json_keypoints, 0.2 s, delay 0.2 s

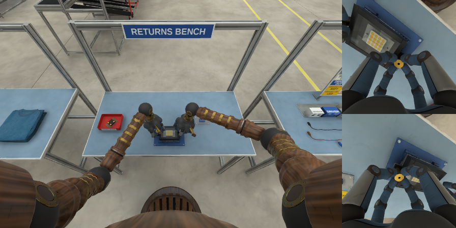R 591 -80 86, 0 17 -99, 35 92 16, 21, tips 0 -20 178, 20 0 178, 1 20 179, -20 1 177. L 591 100 86, 0 -17 -99, -98 19 -3, 21, tips 0 19 177, 20 0 178, 0 -21 177, -21 1 178. Base. Camera 109 0 1024, 56 0 -83, -1 -100 0
{"right": {"points": [591.0, -100.2, 204.3, 584.3, -98.7, 82.8, 598.6, -61.1, 89.3], "thumb": [0.0, -20.0, 177.8], "index": [20.4, -0.5, 178.3], "middle": [0.5, 20.3, 178.7], "ring": [-19.6, 0.7, 177.0]}, "left": {"points": [590.7, 119.7, 204.8, 571.1, 103.7, 85.8, 611.1, 96.1, 87.2], "thumb": [0.0, 19.1, 176.8], "index": [19.8, 0.3, 177.7], "middle": [0.3, -21.3, 177.5], "ring": [-20.6, 1.2, 177.8]}, "base": [0.0, 0.0, 0.000]}

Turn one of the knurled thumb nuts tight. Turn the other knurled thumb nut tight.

{"right": {"points": [591.4, -100.4, 204.5, 579.3, -84.1, 85.5, 603.8, -75.5, 87.1], "thumb": [0.0, -14.8, 175.1], "index": [9.5, 0.3, 173.3], "middle": [-0.6, 9.0, 172.6], "ring": [-12.7, -1.3, 173.6]}, "left": {"points": [591.6, 119.6, 204.5, 585.2, 109.7, 84.3, 597.5, 87.1, 88.4], "thumb": [0.0, 15.1, 174.6], "index": [11.0, 1.4, 172.8], "middle": [0.9, -12.9, 172.7], "ring": [-10.3, -1.4, 172.8]}, "base": [0.1, 0.0, 0.000]}
